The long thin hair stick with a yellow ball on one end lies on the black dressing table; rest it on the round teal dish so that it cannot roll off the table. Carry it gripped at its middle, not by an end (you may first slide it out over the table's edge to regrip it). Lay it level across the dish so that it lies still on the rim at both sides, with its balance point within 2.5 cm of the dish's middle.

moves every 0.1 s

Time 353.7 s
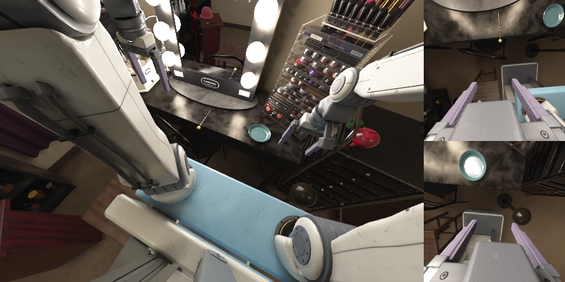C558 R572609309500600500590500457080e559499254 L455574346500600500590500457080e473498276

L500500500500500500495
L502503502
L505507505500500500496
L511517512
L517528520500500500496
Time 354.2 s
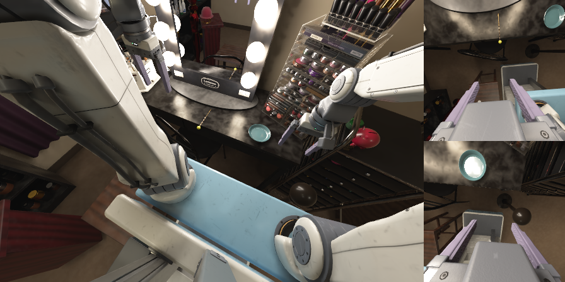C558 R572609309500600500590500457080e559499254 L457577349500600500590500457067e473498278

L522539527
L526546532500500500495
L528550533
L528553533501500500496
L527554532
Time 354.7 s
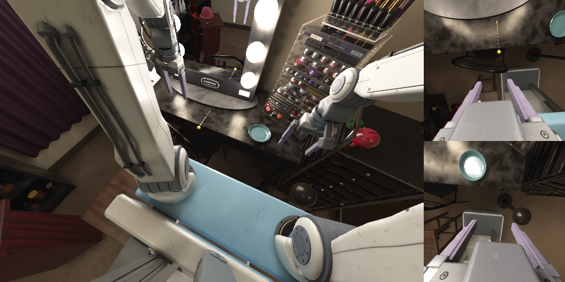C558 R572609309500600500590500457080e559499254 L468598362499600499590500457058e471499295

L526554532501500499495
L526555531
L525555530500500499496
L524557528
L523558527501500500495
